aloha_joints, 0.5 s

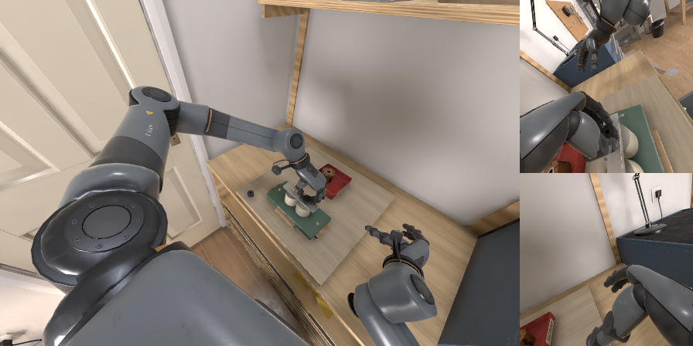R joints -2 40 -45 133 -33 -77 139, 491 -145 169, 70 41 -58, 50 -87 0, 85, tips 17 -4 124, 28 97 125, 6 97 124, -13 40 67. L joints 75 68 -94 96 -51 42 113, 500 94 131, -1 1 -100, -7 100 1, 19, tips 18 -28 123, 25 -66 124, 6 -62 124, -14 -43 56. Torso joints 672. Base. Camera 116 44 636, 57 37 -73, 55 -84 0
[1.303, 1.181, -1.641, 1.680, -0.891, 0.727, 1.973, 0.20, 0.018, -0.028, 0.123, 0.025, -0.066, 0.124, 0.006, -0.062, 0.124, -0.014, -0.043, 0.056, -0.043, 0.701, -0.794, 2.316, -0.581, -1.347, 2.426, 0.88, 0.017, -0.004, 0.124, 0.028, 0.097, 0.125, 0.006, 0.097, 0.124, -0.013, 0.040, 0.067, 0.672, 0.000, 0.000, 0.000]

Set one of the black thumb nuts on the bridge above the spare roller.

[1.351, 0.804, -1.599, 1.217, -0.887, 1.507, 1.012, 0.05, 0.021, -0.051, 0.116, 0.024, -0.053, 0.121, 0.006, -0.052, 0.120, -0.013, -0.043, 0.056, -0.045, 0.703, -0.794, 2.318, -0.582, -1.347, 2.427, 0.88, 0.017, -0.004, 0.123, 0.028, 0.097, 0.125, 0.006, 0.097, 0.124, -0.013, 0.040, 0.067, 0.672, 0.000, 0.000, 0.000]
